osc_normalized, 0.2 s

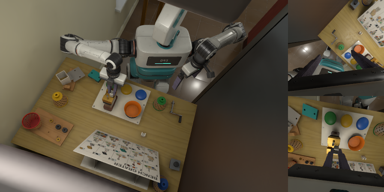R 316 -315 197, 14 -7 -99, 41 91 0, 19. L 341 61 359, 0 0 -100, 50 -87 0, 128. Base. Camera 769 -301 1171, -39 16 -91, 9 99 13

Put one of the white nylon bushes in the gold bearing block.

[-0.001, -0.003, -0.027, 0.000, 0.000, 0.000, 0.85, 0.000, 0.000, 0.000, 0.000, 0.000, 0.000, -1.00, 0.000, 0.000, 0.000]
